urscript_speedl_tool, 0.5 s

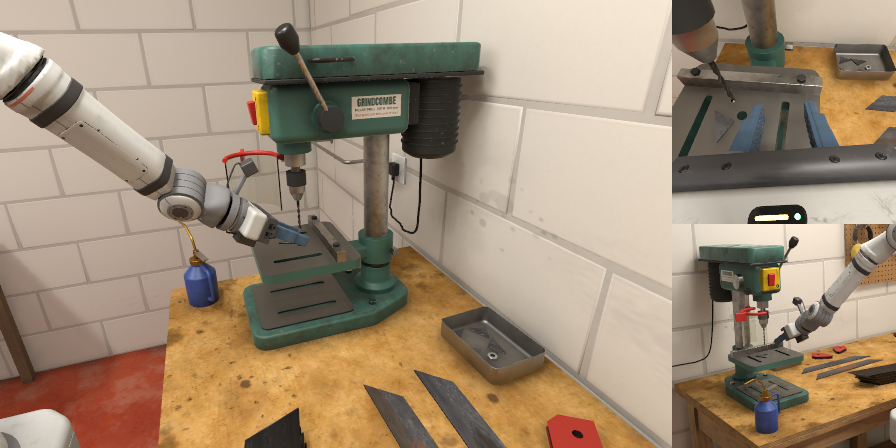R -87 311 711, 76 52 39, 47 -4 -88, 42. Camera 533, -1 38 93, 100 3 0

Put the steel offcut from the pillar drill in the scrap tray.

speedl(in_tool([-0.039, -0.129, -0.008, 0.31, 0.03, -0.10]), a=5)
rq_move(157)
